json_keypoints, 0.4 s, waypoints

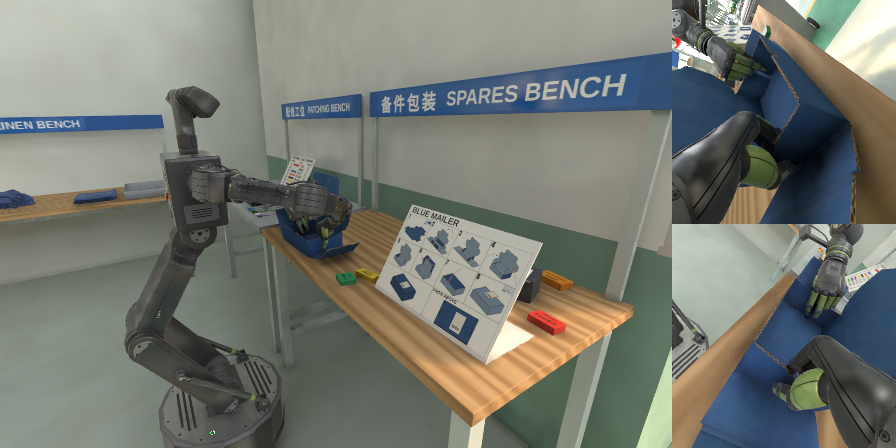R 458 -142 41, -5 5 -100, -2 100 5, 0, tips 16 40 124, 17 52 126, 6 45 63, -10 42 56, -22 42 51. L 482 110 31, 38 -2 -92, -2 100 -3, 0, tips 14 -40 123, 24 -52 124, 3 -51 124, -10 -43 56, -22 -42 50. Base. Camera -119 -1263 543, 47 83 -31, 86 -50 -3
{"right": {"points": [464.4, -147.5, 161.0, 458.6, -151.5, 40.8, 458.3, -131.6, 41.8], "thumb": [15.8, 40.3, 124.1], "index": [16.8, 51.5, 125.6], "middle": [6.4, 44.9, 62.8], "ring": [-9.7, 42.0, 56.2], "little": [-22.0, 41.6, 50.8]}, "left": {"points": [436.1, 112.6, 141.4, 481.8, 119.8, 30.2, 482.1, 99.9, 30.9], "thumb": [14.4, -39.6, 123.0], "index": [23.9, -51.7, 124.4], "middle": [3.2, -50.7, 124.3], "ring": [-10.0, -42.6, 55.7], "little": [-22.0, -42.0, 50.4]}, "base": [0.0, 0.0, 0.000]}

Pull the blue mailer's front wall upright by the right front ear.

{"right": {"points": [466.7, -147.3, 154.0, 458.7, -152.4, 34.0, 458.4, -132.5, 34.8], "thumb": [19.6, 72.2, 107.1], "index": [23.2, 19.1, 106.8], "middle": [6.4, 44.1, 63.3], "ring": [-9.8, 42.1, 56.2], "little": [-21.6, 41.7, 50.7]}, "left": {"points": [437.8, 113.6, 135.7, 482.5, 121.4, 24.2, 482.8, 101.4, 24.7], "thumb": [18.9, -69.4, 108.1], "index": [19.0, -35.1, 115.6], "middle": [4.6, -36.7, 116.3], "ring": [-10.1, -42.8, 55.7], "little": [-21.3, -41.2, 50.8]}, "base": [0.0, 0.1, 0.000]}
